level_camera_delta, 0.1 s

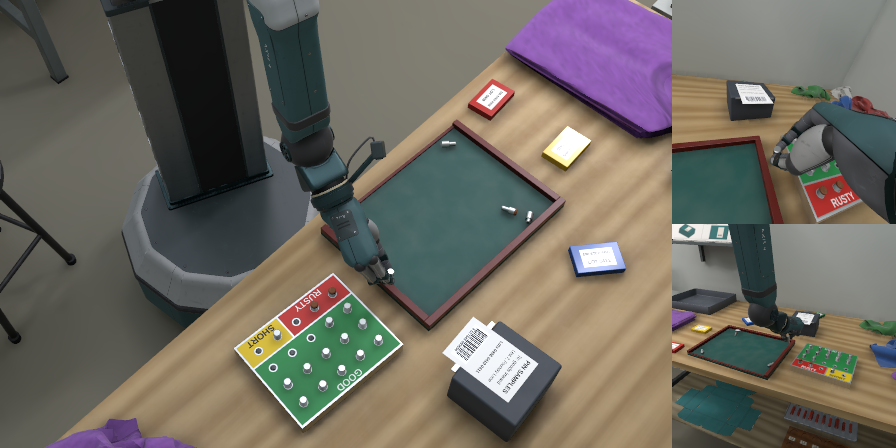R 64 1054 581, 47 88 -9, 6 -13 -99, 0, tips 14 36 124, 16 58 125, 7 45 65. Camera 1133, -1 84 54, 100 1 0

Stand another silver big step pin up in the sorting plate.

R449502462511527486499t501511497i502490497m500500500
